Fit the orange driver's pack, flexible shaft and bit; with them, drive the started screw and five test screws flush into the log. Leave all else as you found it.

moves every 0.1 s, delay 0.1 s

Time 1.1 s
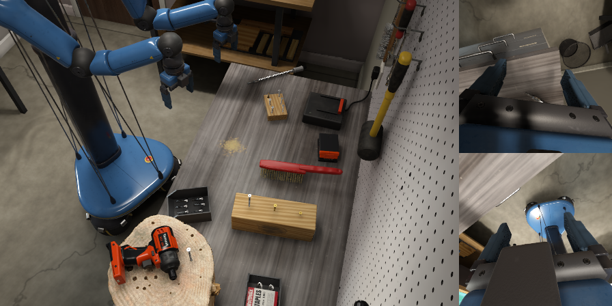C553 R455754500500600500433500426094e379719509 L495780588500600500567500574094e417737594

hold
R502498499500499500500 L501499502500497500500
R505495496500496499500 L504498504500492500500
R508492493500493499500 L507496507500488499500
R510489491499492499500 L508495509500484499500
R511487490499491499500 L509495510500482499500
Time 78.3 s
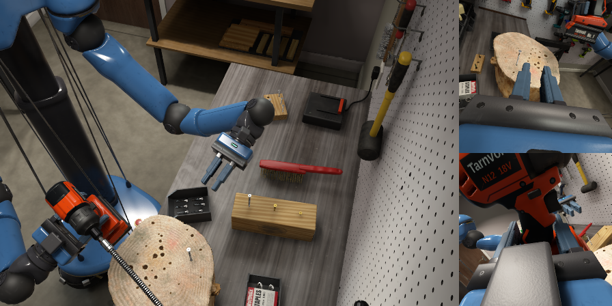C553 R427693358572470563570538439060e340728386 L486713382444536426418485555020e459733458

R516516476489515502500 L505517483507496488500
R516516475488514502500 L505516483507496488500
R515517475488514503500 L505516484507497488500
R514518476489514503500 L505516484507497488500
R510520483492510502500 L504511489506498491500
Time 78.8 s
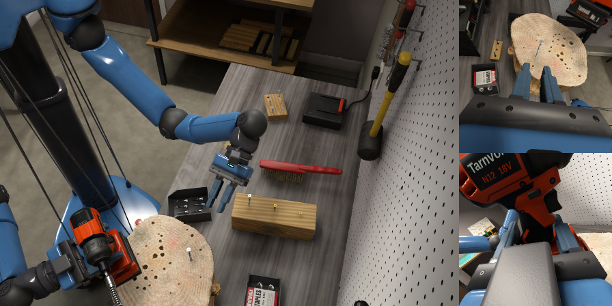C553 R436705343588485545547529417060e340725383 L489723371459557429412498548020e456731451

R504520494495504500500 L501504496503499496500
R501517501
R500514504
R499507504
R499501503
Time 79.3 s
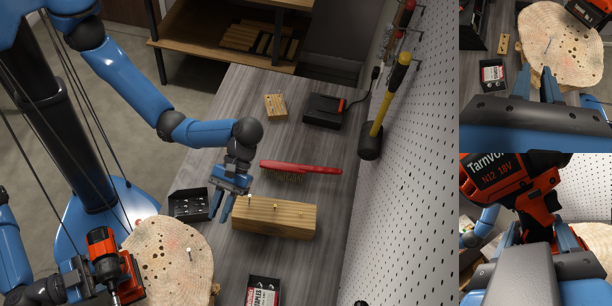C553 R439718338592490538539524411060e341724383 L491727367466564431411502546020e455730448

hold
hold
R499496502498501499500
hold
R498495503498500499500
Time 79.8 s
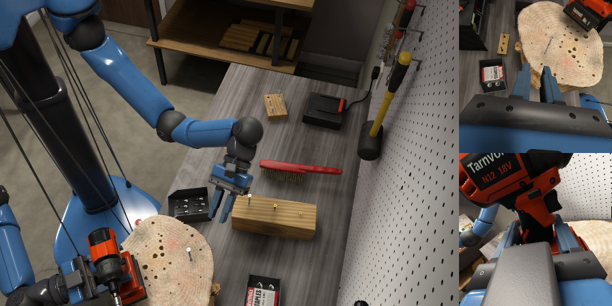C553 R440719338592491537538524411060e341725383 L491727367465564431411502546020e455730449

L498497503
R499496502497500499500
hold
hold
hold
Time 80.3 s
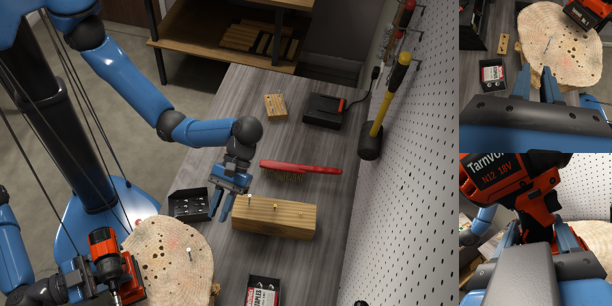C553 R440719338592491537538523410060e341725383 L490726368465564431411502546020e455730449

R498500502498500500500
R497505502
R496510502498499501500
R496511502498499501500
R497507502
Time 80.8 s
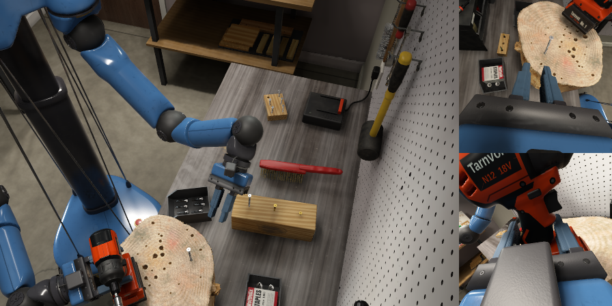C553 R439723338592493538538523411060e340725383 L490726368465564431411502546020e455730449

R498504502
R499501502
R499501502500500500534
R499502502500500500500
hold
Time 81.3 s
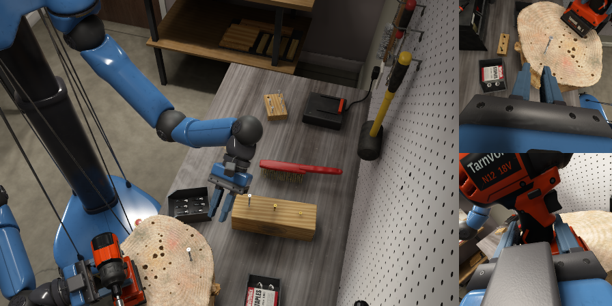C553 R438726338592494538538523410060e340724383 L490726368465564431411502546020e455730449

hold
hold
R499502501
hold
hold
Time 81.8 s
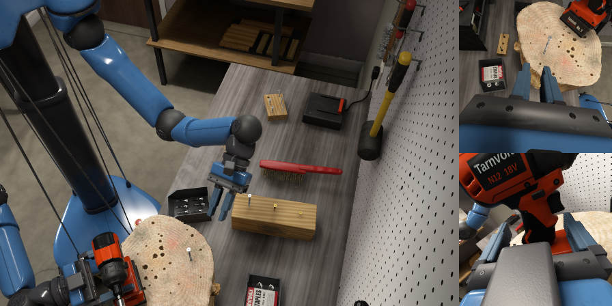C553 R438726339592494538538522410094e340724383 L490726369466564431411502546020e455730449

R501503499
R502499498499500501500
R505494497498500502500
R507488496496500502500
R509486496495500502500
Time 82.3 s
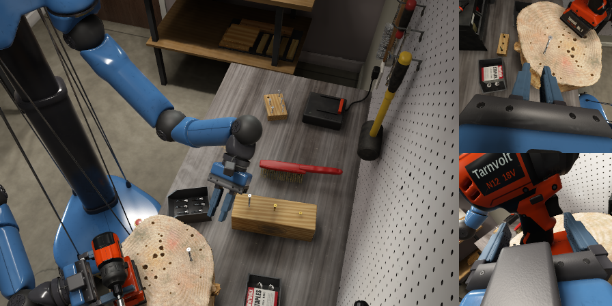C553 R439725338592496538538521410094e341723382 L490726368465564431411502546020e455730449

R510487499496500501500
R511488502
R509492503499500500500
R507495502
R504498501
